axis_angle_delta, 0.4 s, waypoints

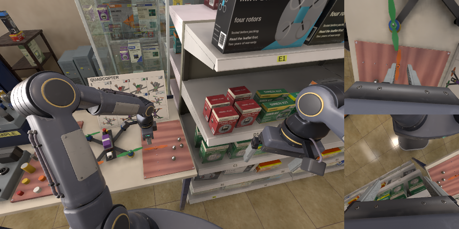R 307 -205 305, 0 0 -100, 0 100 0, 110. L 448 230 76, 0 1 -100, 90 44 1, 28. Base. Camera 51 18 701, 68 16 -72, 23 -97 0

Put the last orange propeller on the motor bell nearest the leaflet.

right position: 0.0 0.0 0.0
left position: 0.3 -3.0 -3.9; rotation: -0.34 0.04 -0.94 1.4
base: 0.0 0.0 0.0
